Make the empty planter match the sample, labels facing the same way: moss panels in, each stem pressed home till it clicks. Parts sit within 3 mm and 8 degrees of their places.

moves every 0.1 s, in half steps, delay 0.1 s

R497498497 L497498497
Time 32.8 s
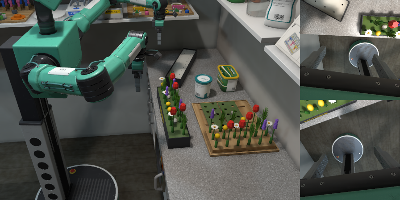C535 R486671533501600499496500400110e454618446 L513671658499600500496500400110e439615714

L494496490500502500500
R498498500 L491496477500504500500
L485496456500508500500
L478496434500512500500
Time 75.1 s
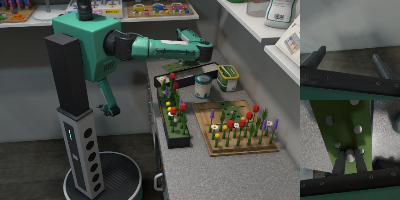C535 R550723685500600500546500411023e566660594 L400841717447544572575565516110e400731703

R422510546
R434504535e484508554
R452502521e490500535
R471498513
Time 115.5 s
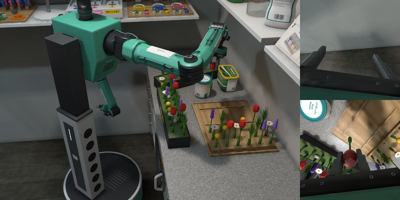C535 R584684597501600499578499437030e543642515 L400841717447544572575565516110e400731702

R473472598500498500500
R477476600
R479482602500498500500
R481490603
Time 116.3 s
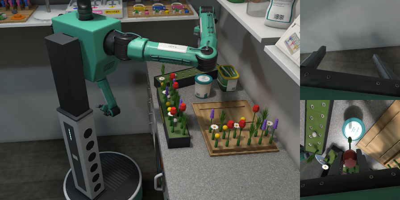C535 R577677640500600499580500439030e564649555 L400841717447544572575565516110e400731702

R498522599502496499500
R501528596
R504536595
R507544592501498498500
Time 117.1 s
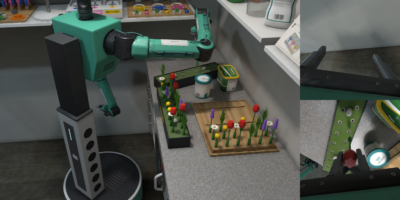C535 R579694683500600499581500442030e567656592 L400841717447545572575565515110e400731702

R500526500
R498510499
hold
hold
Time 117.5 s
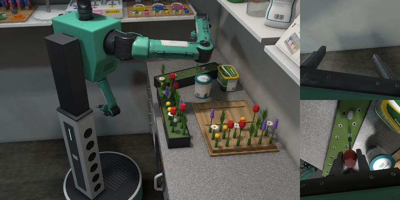C535 R579701684500600500581500442030e566659593 L400840717447544572575565516110e400731702

hold
hold
hold
R497498497
hold
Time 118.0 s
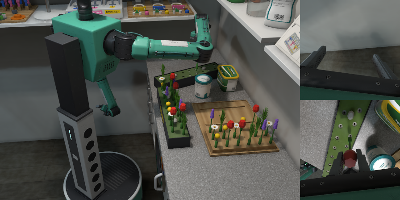C535 R579701684500600500581500442030e566659593 L400841717447544572575565516110e400731702

hold
hold
R499508498
R499520496
R499522498
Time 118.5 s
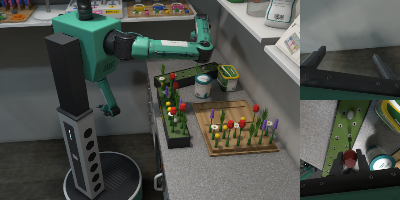C535 R579702684500600500581500442030e566659593 L400841717447544572575565516110e400731702

R496518499
R496518499
R496518499
R496520499
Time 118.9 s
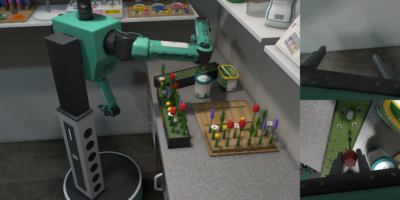C535 R579707684500600500581500442030e566662592 L400841717447544572575565515110e400731702

R496524499
R498526499
R498524499
R497524497
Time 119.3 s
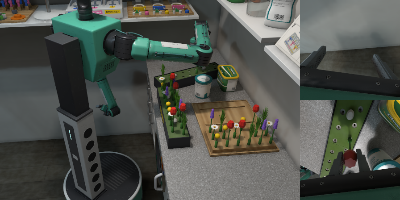C535 R579711684500600500581500442030e566663592 L400840717447544572575565516110e400731702

R497524497
hold
hold
R497516497
R497506497
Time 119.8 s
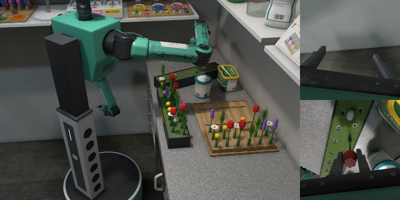C535 R579711684501600500581500442030e566664592 L400841717447545572575565516110e400731702

R497500497
R497494497
R495492496
hold
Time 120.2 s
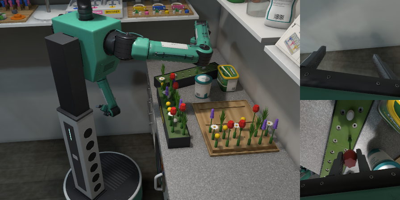C535 R580711684500600500581500442030e566664592 L400841717447544572575565515110e400731702

hold
R497492497500500500510
R497492497500500500509
hold
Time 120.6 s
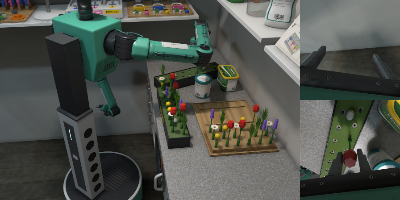C535 R580711684500600500581500442040e566664592 L400841717447544572575565516110e400731702

hold
R498496501
R498484501
R496466499
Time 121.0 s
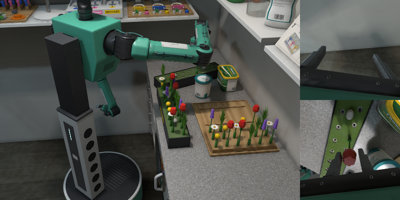C535 R580710684500600500581500442039e566663592 L400841717447544572575565516110e400731702

R497442495e503476503
R498430485e506468495
R506450450500498500500
R513478412500496500500
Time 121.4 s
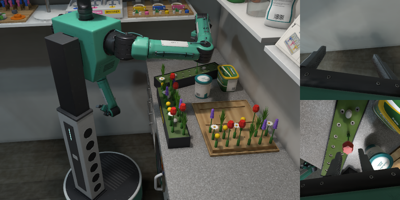C535 R580700682500600500581500442039e567658591 L400841717447544572575565515110e400731702

R517496390500496500500
R516504388500496500500
R516506394
R516506394498496501500
